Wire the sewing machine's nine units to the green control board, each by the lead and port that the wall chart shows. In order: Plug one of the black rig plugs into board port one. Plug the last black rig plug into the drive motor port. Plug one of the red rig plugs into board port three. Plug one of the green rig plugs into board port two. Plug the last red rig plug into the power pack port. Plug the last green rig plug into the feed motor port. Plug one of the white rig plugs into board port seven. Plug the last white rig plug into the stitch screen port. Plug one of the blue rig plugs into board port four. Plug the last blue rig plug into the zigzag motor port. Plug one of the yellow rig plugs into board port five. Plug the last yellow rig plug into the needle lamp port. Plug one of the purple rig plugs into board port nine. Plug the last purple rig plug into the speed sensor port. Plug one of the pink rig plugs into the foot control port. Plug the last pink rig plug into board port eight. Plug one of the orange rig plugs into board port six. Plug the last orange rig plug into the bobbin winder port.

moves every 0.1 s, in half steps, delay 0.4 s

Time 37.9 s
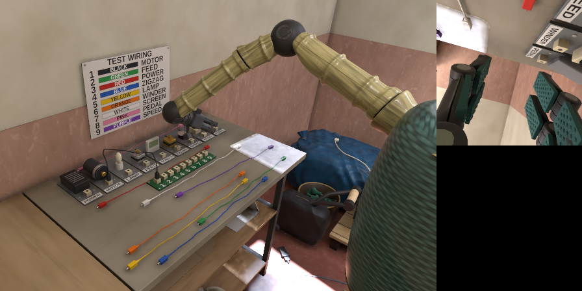C530 R496666580556550566424500565053e557559533

hold
hold
R500500498
hold
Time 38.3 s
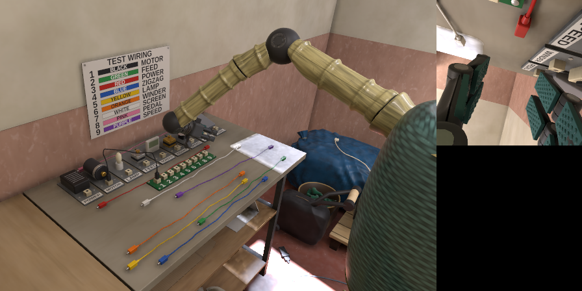C530 R496674580556550567423499564056e554566533

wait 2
R502506500500500500468
R502516498
R502530498500500498500
R502538498
R502538498e495528505
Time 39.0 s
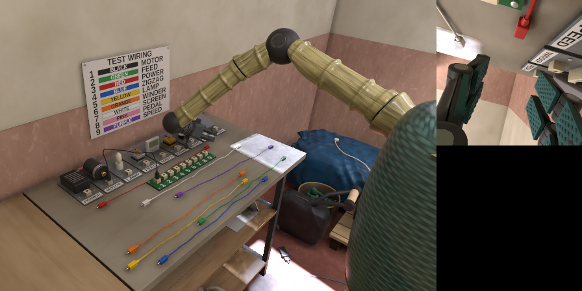C530 R496674580556550567423499564056e554566533

R502530498
R502520500
R500512498
hold
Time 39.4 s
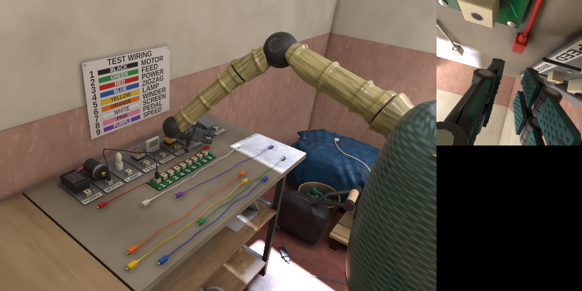C530 R496678580556549567423500564024e552570532

hold
R500498500498500500477
hold
hold
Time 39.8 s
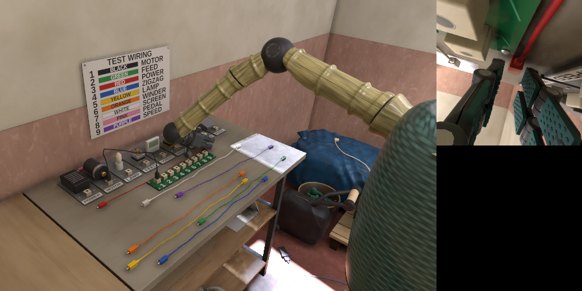C530 R497685580556549567423500564024e551573533

hold
hold
hold
R500478498500502502500
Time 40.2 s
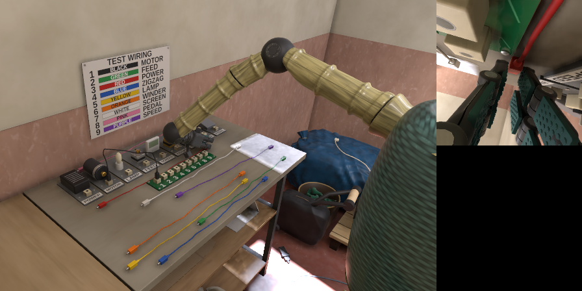C530 R496685580556550566423501564012e551573533

R499458494501504506500
R494448485501508518500
R491454477500512528500e533456516
R488460473501516532500e539458519
R490468475501516534500
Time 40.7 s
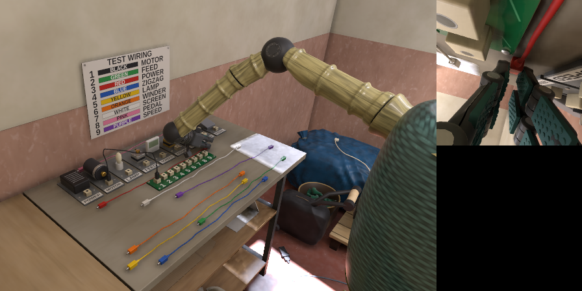C530 R496683579556550566424500565012e551572533

R488470475501516534500
R488468473501516532500
R488466473501516532500
R488468475501514534500e541466516
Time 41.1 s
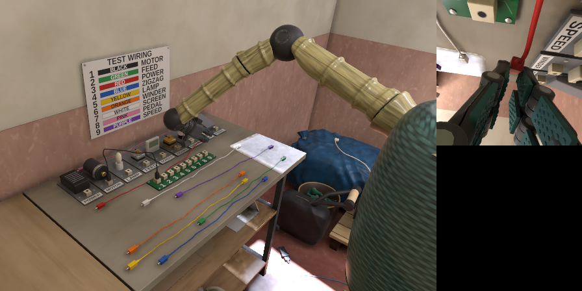C530 R495674576552558563429489569012e558562535

R488468475501516534500e543470518
R488470475499516535500
R488470473499516533500
R488470471499516533500
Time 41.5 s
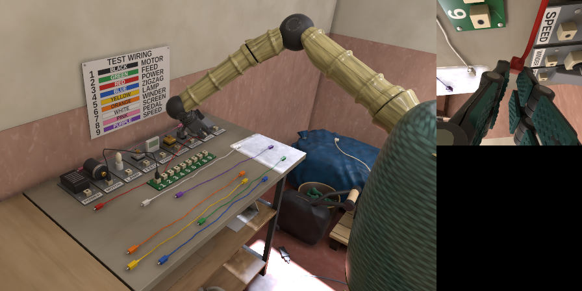C530 R492667570541571557445470578012e565554537

R486472470499516533500
R486474470499516533500
R486478470499518533500e532482512
R483478466497518533500e530486512
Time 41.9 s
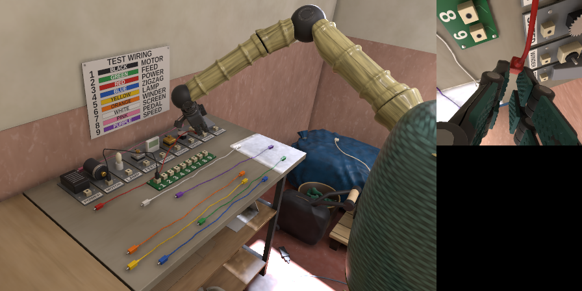C530 R490660565528580553463458583012e573547541

R483480464496518531500e527486508
R482482462496518531500
R482484460494518531500
R480488458492518531500
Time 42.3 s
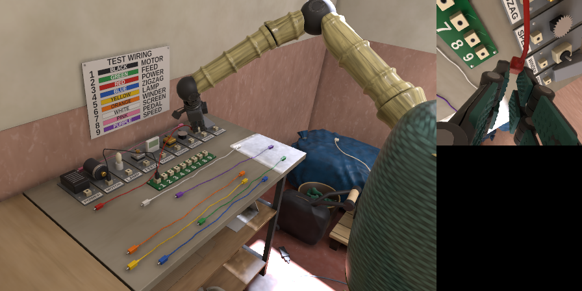C530 R487655558514586550485452587012e580542542

R480492456492520531500e517496508
R479494454490520530500
R479498452490520530500
R477500449488520530500
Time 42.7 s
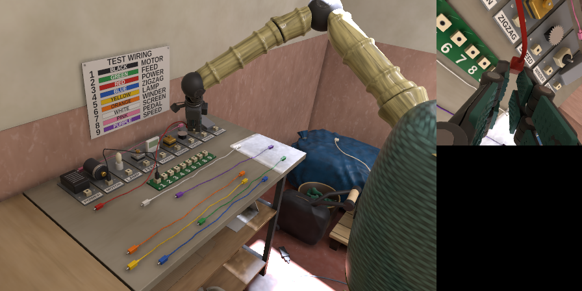C530 R484651551502589546506454588012e585538543

R476506445488520528500e501506504
R474508447488520528500
R477514449486520528500
R476516447486518528500
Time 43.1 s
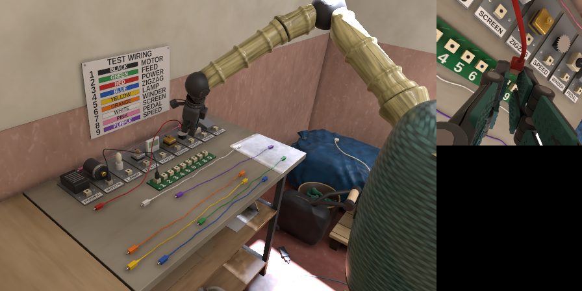C530 R479650540486590541531465588012e587537544

R476530447488518528500e482520503
R477546453488518526500e477532505
R486564470492512517500e473538506
R494568489497504507500e473538506
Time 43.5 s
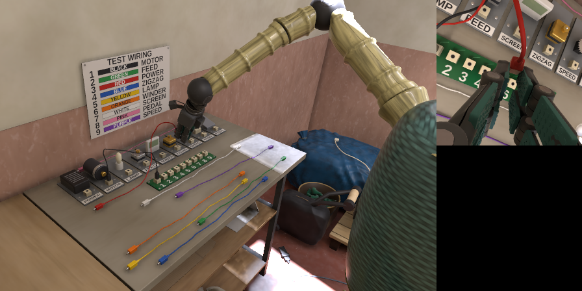C530 R473652529473589536550482584012e586538544

R499554496
R502532498
R502512500
hold
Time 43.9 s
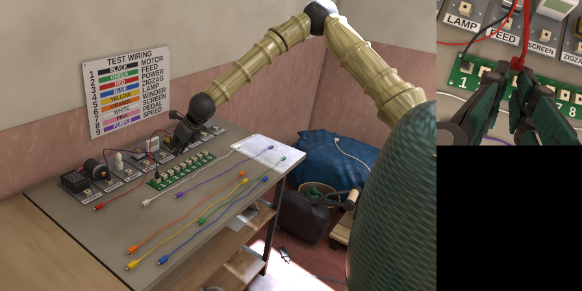C530 R469661520461586533562498578012e581544544

R500500500
hold
hold
hold
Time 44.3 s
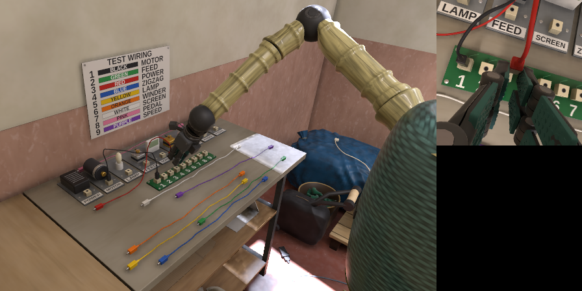C530 R469669519461586532562499578012e578548545

R500510500500500502500
R498524500498500502500
R498534500
R498536500
R500532500
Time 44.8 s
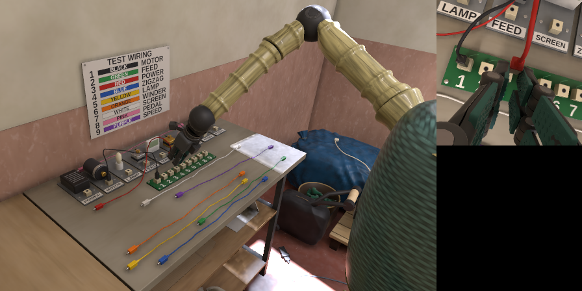C530 R469669519461586532562499578012e577548544

R502526498
R500518498
R500514500
R500514500e497514505
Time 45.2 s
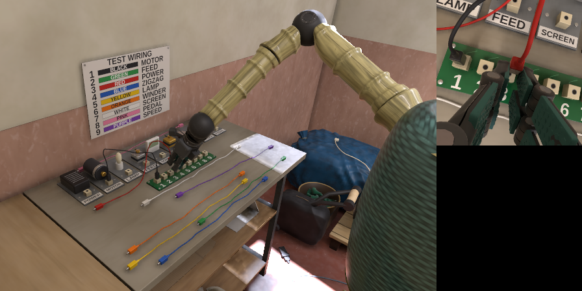C530 R468677520460586532562500578012e575552545

R500512498e497514505
R500512498
R500512500
R500514500
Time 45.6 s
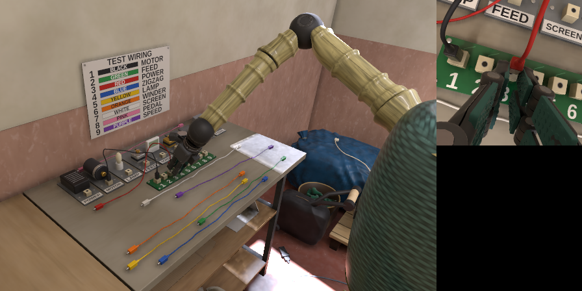C530 R469681520460586532562500578012e573555545

R500516500
R500520500
R498522500
R498522500
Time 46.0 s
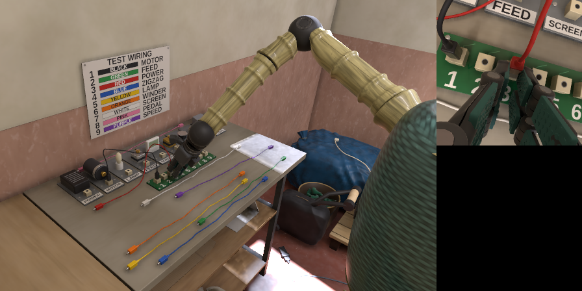C530 R469683519460586532562500578012e573557546

hold
hold
R498506500498500498500
R498498500500500500500
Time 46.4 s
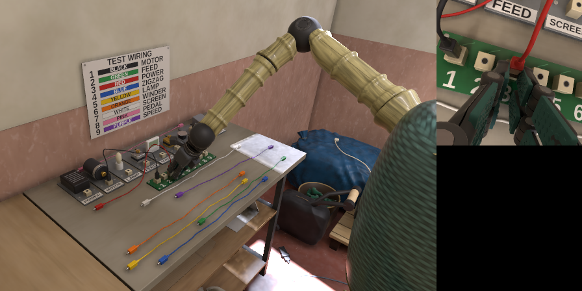C530 R469684519459585533562500578012e572558546

R498496500
hold
hold
R500500498
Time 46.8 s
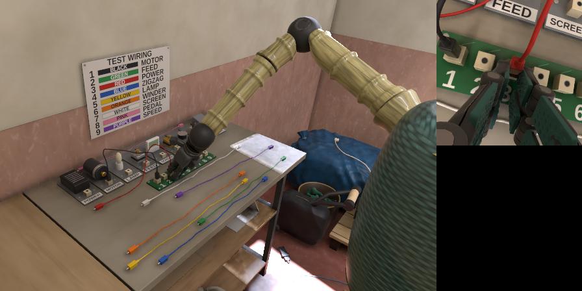C530 R469684519459585533562500578012e572558546

hold
hold
hold
R500498500500500500510
R500498500500500500509
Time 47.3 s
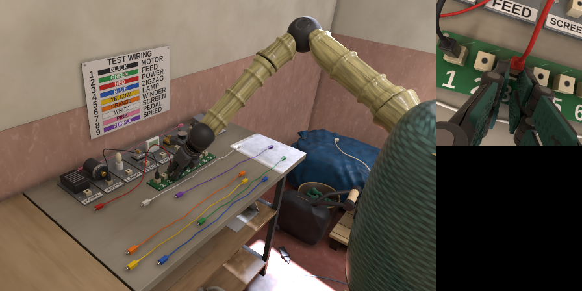C530 R469684519459585532563500578012e572558545

hold
hold
R503492495
R509472491
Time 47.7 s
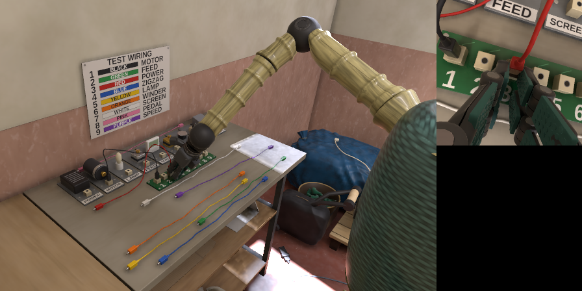C530 R469684519459585533563500578018e572558545

R518448485500498498500
R527422478501496494500
R533410475502490486505e536432487
R531412475503484475500e534434483
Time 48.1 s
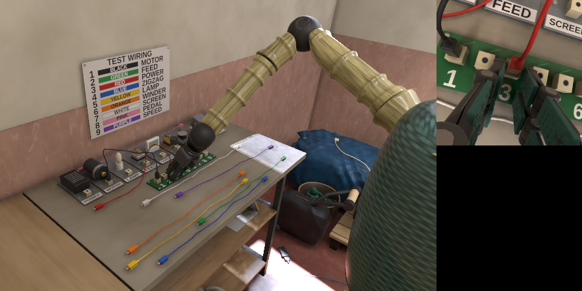C530 R469683519459585533562500578021e572557545

R532426481502480469506e528444482
R539438492503480467500e527456488
R547452505503478467500
R557464516503478467500
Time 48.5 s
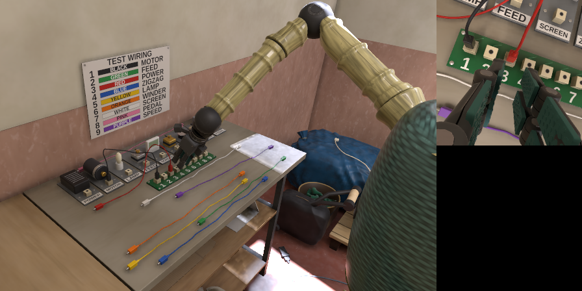C530 R475667514463588531558495581026e579545544

R564474525503478467500
R569482531503478467500e536492515
R574490534503478467500e537498519
R576494540503480467500e537498517
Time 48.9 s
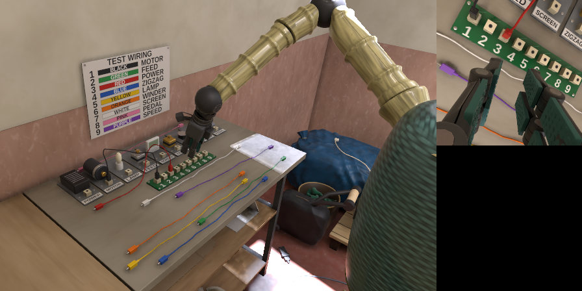C530 R483655513478593529544483588028e586536542

R577494542503480467500e534496513
R577494542503478467500e532496512
R577494542505478467500e530496510
R577496542505478467500e527496508
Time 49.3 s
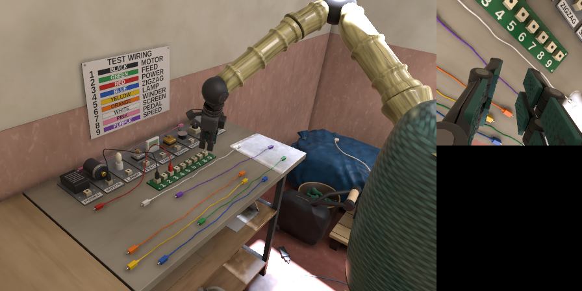C530 R500651520497595530521472594028e594533545

R579500541503480467500e525496507
R577502542503480467500e523498507
R577506542505478467504e519500505
R577510542505478467500e515500506
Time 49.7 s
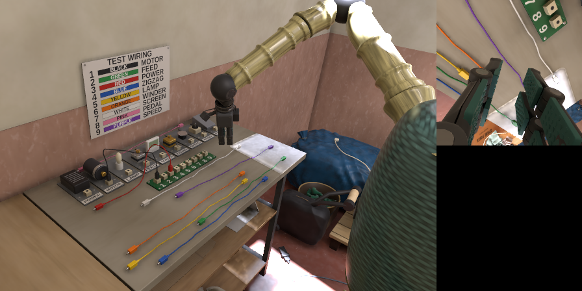C530 R516649529514593533499467594028e602532548

R575512542503478467507e513500504
R574516540503478467500e509502505
R574518540505478467504e507504503
R574520540505478467500e503504504
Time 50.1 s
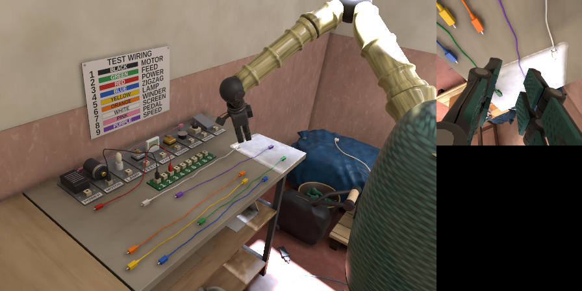C530 R532650539529587539476467591032e608532550

R574522540505480467504e501506504
R574524540503478467500e499506504
R572526540503478467503e498506502
R572524540505478467500e494506503
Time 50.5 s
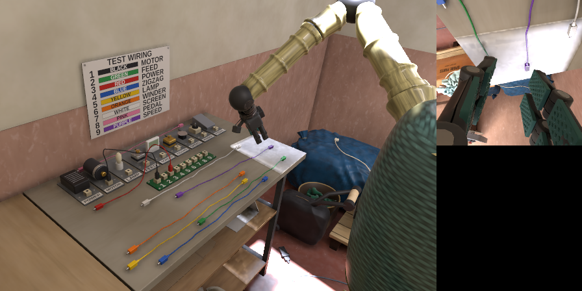C530 R548654547541578547454473585040e611532551

R572526540505478467504e490510503
R572530540504478469500e488512504
R568540537504480471503e481520507
R550552527503486477500e469532510
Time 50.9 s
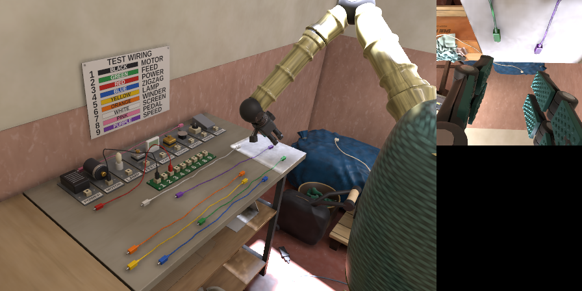C530 R564659556550566557436483575048e612533552

R531554516502492486500e465536509
R511542507e473528508
R502522502e484518504
R502508498
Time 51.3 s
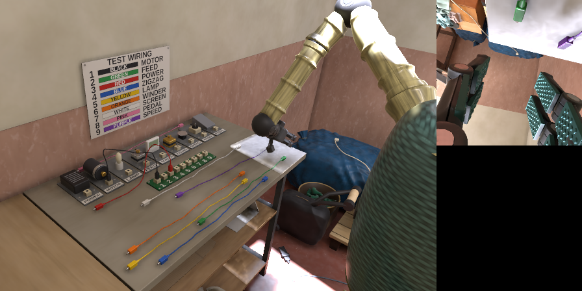C530 R578666565553553566424497564055e610536553

hold
hold
hold
hold
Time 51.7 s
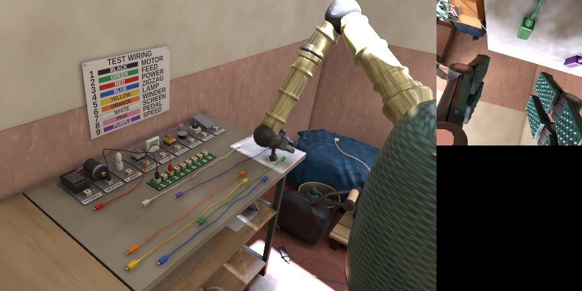C530 R581674566554550568422500563055e604542555

R498508500500498500469
R498518500
R496528501502498500500
R496534501502498498500e477530507
R498536500500498498500
R502532500
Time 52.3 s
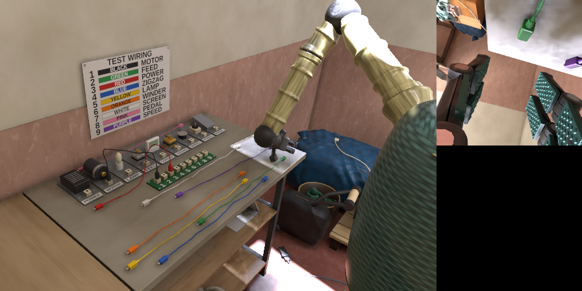C530 R581675566554550568422500562055e604543555

R500520500
R500508498
R500502498
hold
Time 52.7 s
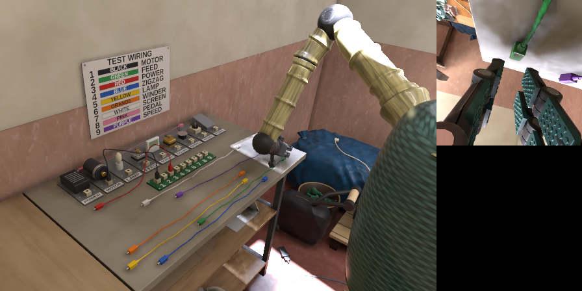C530 R580682567554549569421500561024e599548556

R500500500500500500476
hold
hold
hold
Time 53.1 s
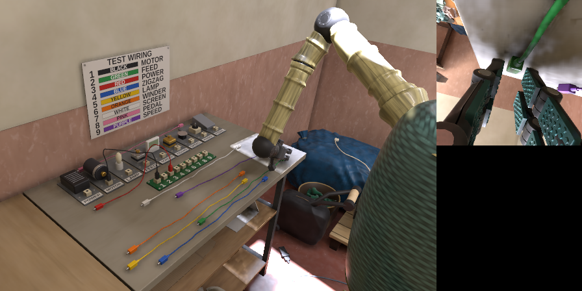C530 R580685567553549569421500561024e597550556

hold
hold
R497478496500500502500
R491456493499502506500e530468496
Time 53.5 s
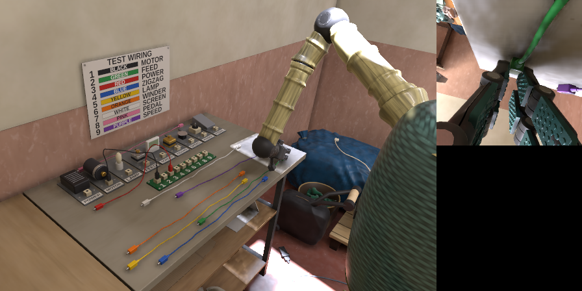C530 R580685567553549569421500561012e597550556

R469444484498510514500e540462496
R448446475497518525500e538468497
R435450469498522529500e532472495
R433454469496522529500e528478498
R435456471496522529500e526482498
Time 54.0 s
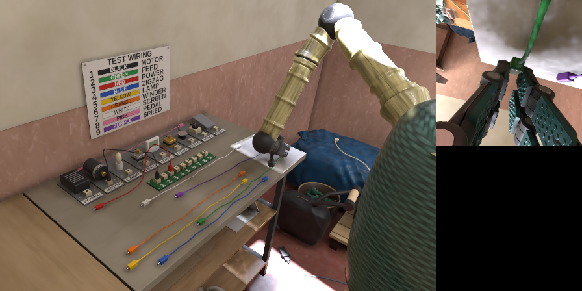C530 R579681566552550569421499561012e600547556

R437456471496522531500e524484499
R437458469496522531500e522484497
R435458469496522531500e518486495
R435458469496522531500e516488496
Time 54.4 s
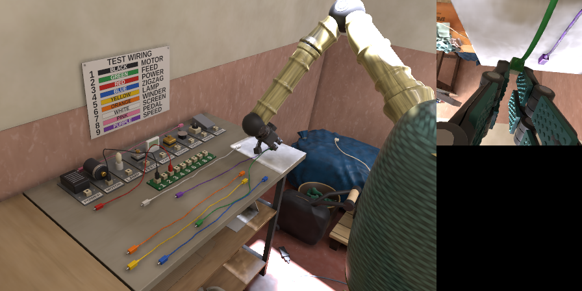C530 R567670560551562560432486572012e607540555

R435458471496520529500e512490498
R433464469496520529500e506492497
R433470469496522531500e501494496
R431474467496522531500e497496496
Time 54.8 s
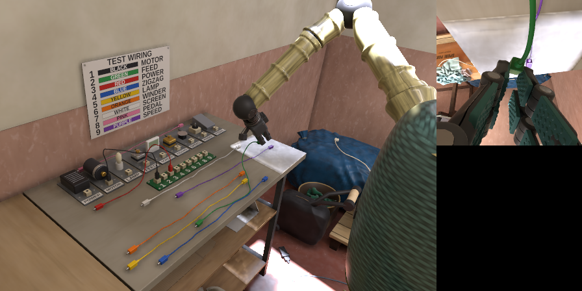C530 R551659553543576549453473584012e612537555

R429478468496520531500e493498497
R426484466496522531500e488502498
R426490466496522531500e481504497
R426498466496520531500e477504495
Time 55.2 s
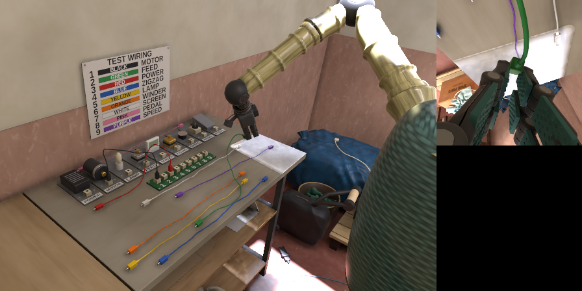C530 R537652546532586540473467591012e613535554

R424500466496520531500e473506494
R424502464496520531500e471506494
R422504465496522531500e469506492
R422506465496522531500e466506491
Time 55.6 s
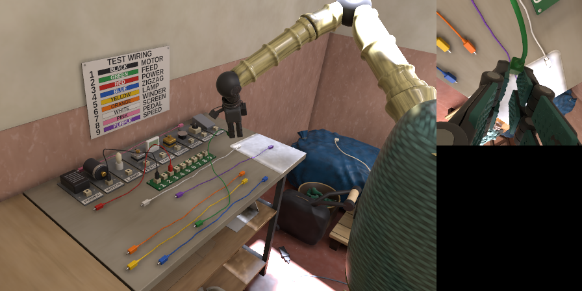C530 R521649538518592534496466594012e610535553

R424506466497520533500e466506489
R424506466499520533500e466506489
R424504464498520531500e462506487
R422506465496520531500e459506484
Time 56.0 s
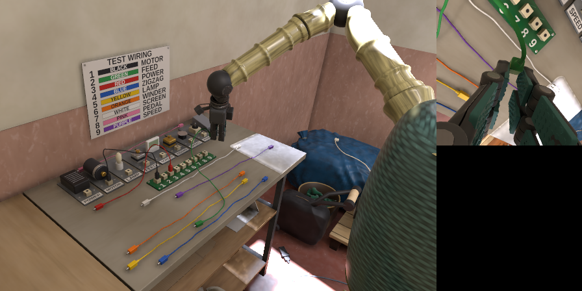C530 R504649531502596530519471594012e603536551

R422508465496520531500e457506482
R423508467497522533500e455508480
R424514466497522533500e451510479
R426532466498520531500e442520478
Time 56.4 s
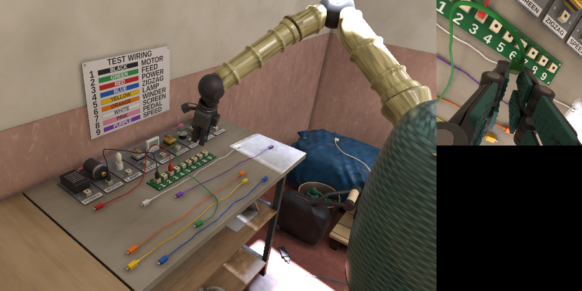C530 R488650523485595529539479590012e594537548

R431550469498518527500
R457568482498510516500
R485572492499502508500
R500556500e480532505
